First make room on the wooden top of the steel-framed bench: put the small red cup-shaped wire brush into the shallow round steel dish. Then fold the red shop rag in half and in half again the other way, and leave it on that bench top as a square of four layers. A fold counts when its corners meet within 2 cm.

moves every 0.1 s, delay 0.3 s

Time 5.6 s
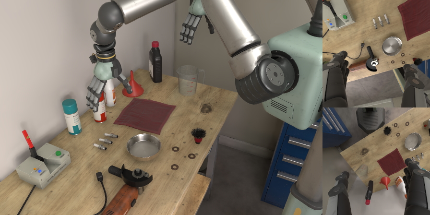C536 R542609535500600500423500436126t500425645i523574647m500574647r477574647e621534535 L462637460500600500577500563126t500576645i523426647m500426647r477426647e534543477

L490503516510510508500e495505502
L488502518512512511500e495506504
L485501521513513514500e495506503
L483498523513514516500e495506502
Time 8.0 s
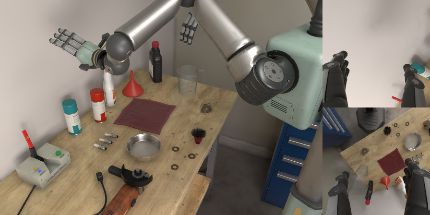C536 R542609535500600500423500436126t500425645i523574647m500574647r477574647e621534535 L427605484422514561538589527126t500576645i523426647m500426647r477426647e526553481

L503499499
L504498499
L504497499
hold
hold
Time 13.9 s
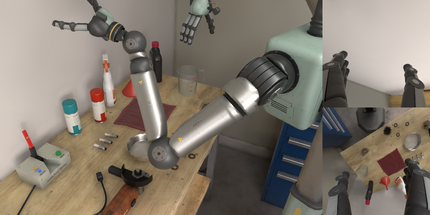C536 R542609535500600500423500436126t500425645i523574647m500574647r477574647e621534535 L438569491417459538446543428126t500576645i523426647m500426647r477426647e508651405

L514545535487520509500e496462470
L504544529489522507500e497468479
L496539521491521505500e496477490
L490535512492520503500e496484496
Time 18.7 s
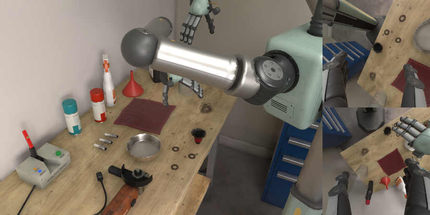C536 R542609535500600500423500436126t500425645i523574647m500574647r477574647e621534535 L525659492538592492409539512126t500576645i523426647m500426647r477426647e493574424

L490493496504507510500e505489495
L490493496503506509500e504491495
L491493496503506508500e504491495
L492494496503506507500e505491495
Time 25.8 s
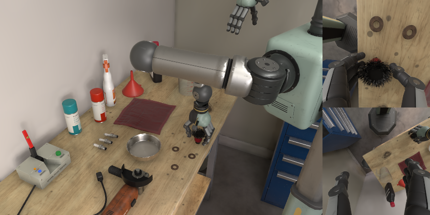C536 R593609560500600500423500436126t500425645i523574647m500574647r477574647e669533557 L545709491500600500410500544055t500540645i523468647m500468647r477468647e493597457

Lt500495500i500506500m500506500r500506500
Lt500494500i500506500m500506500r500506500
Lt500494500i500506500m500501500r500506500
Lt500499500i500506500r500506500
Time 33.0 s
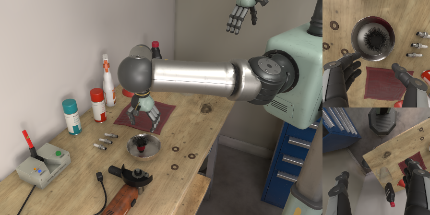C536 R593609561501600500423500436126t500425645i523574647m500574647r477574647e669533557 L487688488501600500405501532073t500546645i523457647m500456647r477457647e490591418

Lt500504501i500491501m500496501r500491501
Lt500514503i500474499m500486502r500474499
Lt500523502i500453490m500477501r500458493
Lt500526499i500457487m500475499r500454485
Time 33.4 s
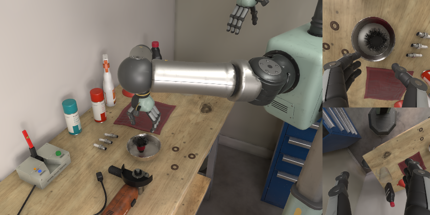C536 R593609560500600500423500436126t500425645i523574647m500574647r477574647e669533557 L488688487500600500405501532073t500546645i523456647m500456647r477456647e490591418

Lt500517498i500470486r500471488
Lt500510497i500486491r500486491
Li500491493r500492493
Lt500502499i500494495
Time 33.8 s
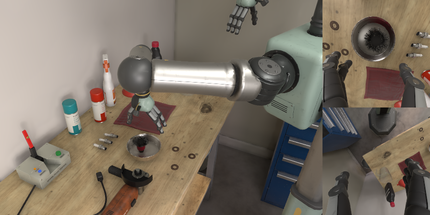C536 R593609560500600500423500436126t500425645i523574647m500574647r477574647e669533557 L488688488501600500405501532126t500572647i523407636m500428647r477406636e490591418

L501500501t500499500m500502500
L502501508t500495500m500505500
L504502517t500492500m500508500r500499499
L505505529t500490499m500510499
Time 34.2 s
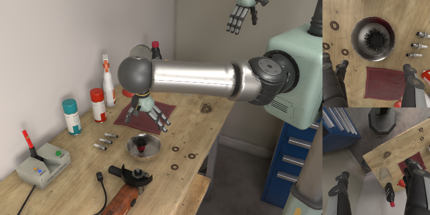C536 R593609560500600500423500436126t500425645i523574647m500574647r477574647e669533557 L487688488501600500405501532126t500575645i523398630m500427647r477399630e490591418

L506508540t500490499m500510499
R502500501 L507509547t500492499m500510499
L508509550t500493500m500504500
L508510549t500494500m500505500
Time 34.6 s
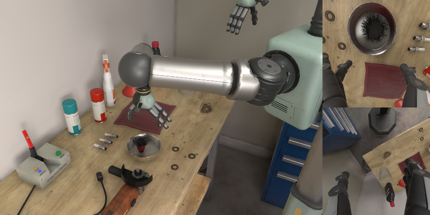C536 R593609560501600500423500436126t500425645i523574647m500574647r477574647e669533557 L489690499501600500405501532108t500564645i523397629m500438647r477398629e489592431

L507509548t500502501i500501501m500507501r500501501
L507509549501500501500t500504500i500501500m500502500r500499500
L507511547t500501500i500500499e519507550
L506516537t500495500i500499499m500499500
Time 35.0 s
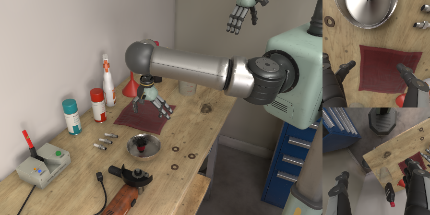C536 R593609561500600500423500436126t500425645i523574647m500574647r477574647e669533557 L491695521501600499405501532095t500558645i523397629m500446647r477398629e492594453

L504520525i500500501m500506500r500502502
L502525512t500498499i500499500m500499500r500501501
L500527503t500498500m500502500
L500524499m500497500
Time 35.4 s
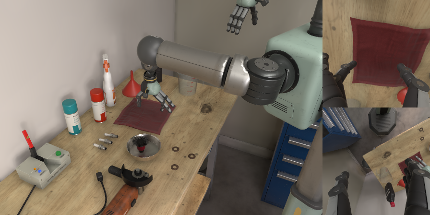C536 R593609561500600500423500436126t500425645i523574647m500574647r477574647e669533557 L493701537500600499405500532095t500559645i523397629m500446647r477397629e498597468

L501519499t500499500
L501510499
hold
hold
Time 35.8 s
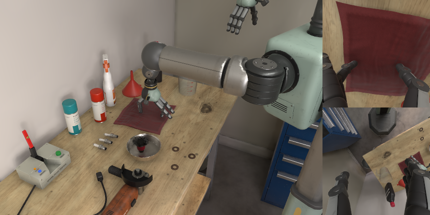C536 R593609560500600500423500436126t500425645i523574647m500574647r477574647e670533557 L493713539500600500405500532092t500556645i523397629m500447647r477398630e501606474

hold
L501502499
L501504499t500499500m500499500
hold
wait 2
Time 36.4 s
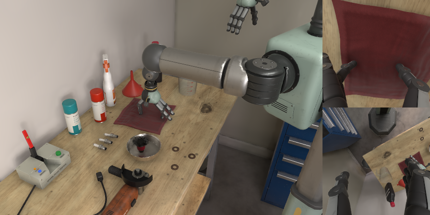C536 R593609561500600500423500436126t500425645i523574647m500574647r477574647e669533557 L493714539500600500405500532092t500556645i523397629m500446646r477398630e501606474

L508503497
L516503494500501501500
L525503491500502500500m500498501
L531503489500503500500
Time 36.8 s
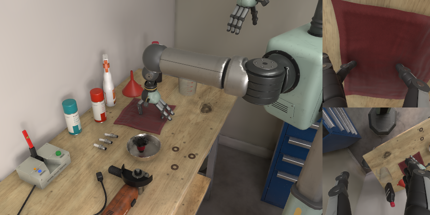C536 R593609561500600500423500436126t500425645i523574647m500574647r477574647e669533557 L494714539500600500405500532092t500556645i523397629m500446646r477398630e501606473

L534503487500503501500t500498500m500495501
L535503487500503501500
L534504487500503500500m500494501
L533504487499503500500m500494500
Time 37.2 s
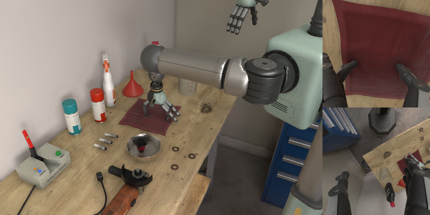C536 R593609561500600500423500436126t500425645i523574647m500574647r477574647e669533557 L504714536500600500406500535090t500556645i523397629m500449647r477398630e499606470

L534503487499503501500m500494500e502500503
L534503488500503501500m500494500e502500503
L528503490
L521502492
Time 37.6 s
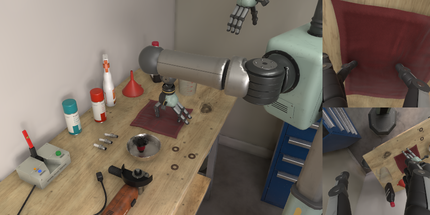C536 R593609560500600500423500436126t500425645i523574647m500574647r477574647e669533557 L517714532501600500408501539091t500556645i523397629m500447647r477398630e499606469

L512495495500501501500
L504487497t500497500m500499500
L492478498499501501500t500494500m500505500
L480474496497501501500t500491500m500510500
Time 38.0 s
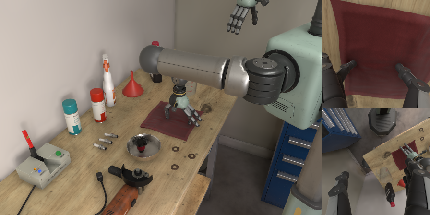C536 R593609561500600500423500436126t500425645i523574647m500574647r477574647e669533558 L527713529500600500409500541093t500555645i523397629m500445647r477398630e499605470

L467482495494501503500t500490500m500511500
L456492494492501504500t500493500m500511500
L451497494492501504500t500495500m500511500
L450498493492501504500t500496500m500511500e506494510
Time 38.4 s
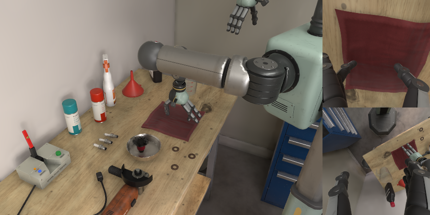C536 R593609561500600500423500436126t500425645i523574647m500574647r477574647e669533558 L521705528499600497409500542082t500549645i523397629m500450647r477398630e498600468

L453498493493501504500t500495500m500512500
L458496494493501504500t500493500m500512500
L469497495495501503500t500491500m500505500
L479498497497501503500t500489500m500505500
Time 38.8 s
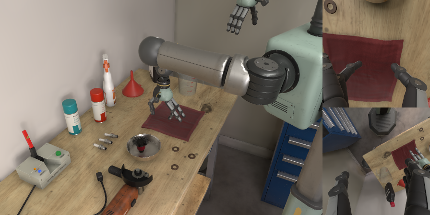C536 R593609561500600500423500436126t500425645i523574647m500574647r477574647e669533557 L500704525493599485410500544063t500543645i523397629m500462647r477398630e500597471

L490499498498500502500t500498500m500504499
Lt500495499i500502502m500512497r500502501
Lt500498500i500501500m500501500r500500499
Lt500495500r500499499
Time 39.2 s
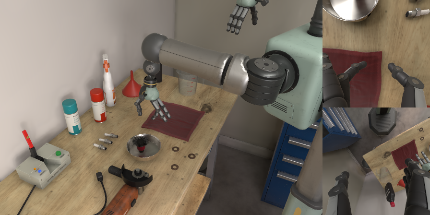C536 R593609561500600500423500436126t500425645i523574647m500574647r477574647e669533557 L487703523489597478411500545046t500534645i523397629m500471647r477398630e502598475

L501500499t500498500m500499500
L502506499m500498500
L503512498m500500499
L504518498t500498500m500498500
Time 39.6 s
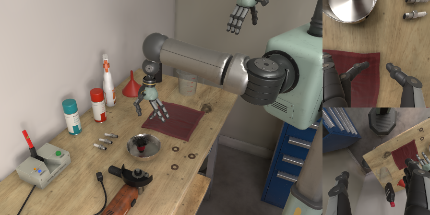C536 R593609561500600500423500436126t500425645i523574647m500574647r477574647e669533557 L487703523489597478410500544039t500531645i523401632m500474647r477398629e502598475

L503521499
L502519499i500496496m500499501
L501515499
L501508498
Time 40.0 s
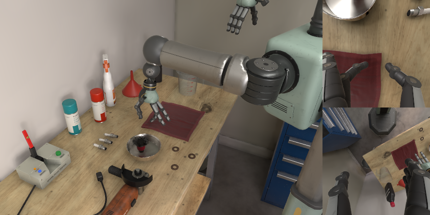C536 R593609561500600500423500436126t500425645i523574647m500574647r477574647e669533557 L488709523489597478410500544039t500530645i523402633m500474646r477397629e503602476

hold
Lt500497500i500495496m500502501
Lt500495500m500503501
hold
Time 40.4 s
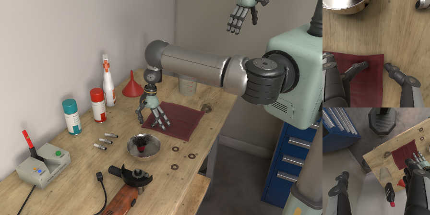C536 R594609560500600500423500436126t500425645i523574647m500574647r477574647e669533557 L489714523489597478410500545037t500529645i523402633m500474646r477397629e503605477

Lt500495500m500500501
Lt500495500m500499501
hold
Lt500495500
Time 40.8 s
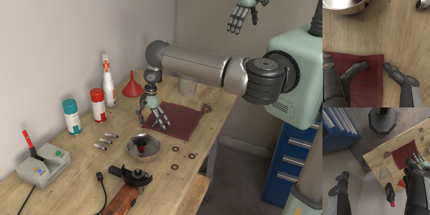C536 R594609561500600500423500436126t500425645i523574647m500574647r477574647e669533557 L489714523490597478410501544033t500526645i523399631m500475646r477397629e503605477

hold
Lt500495500
Lt500495500
Lt500495500
Lt500495500m500499501
Lt500495500
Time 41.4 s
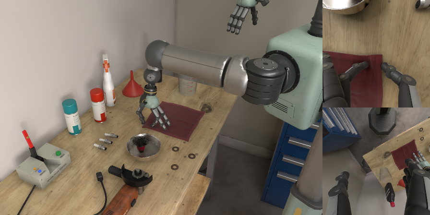C536 R593609561500600500423500436126t500425645i523574647m500574647r477574647e669533557 L489714523489597478410500545028t500520645i523398630m500474646r477397629e503605477

Lt500495500
Lt500495500
Lt500495500
Lt500495500
Lt500494500
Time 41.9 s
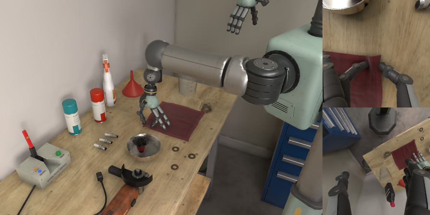C536 R593609561500600500423500436126t500425645i523574647m500574647r477574647e669533557 L488713523489597478410500545023t500513645i523398630m500473646r477397629e503605477

hold
Lt500494499
Lt500494499
Lt500494499
Lt500495500
